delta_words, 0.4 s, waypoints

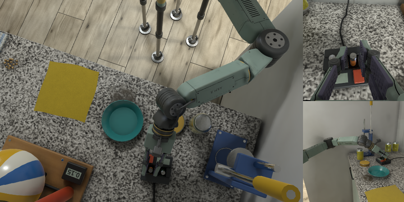R -8 816 -76, -23 59 -78, -96 0 28, 23. Camera 896, -1 98 18, 100 1 0

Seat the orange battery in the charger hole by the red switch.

R right 10 up 73 away 35 tipaway 0 open 45
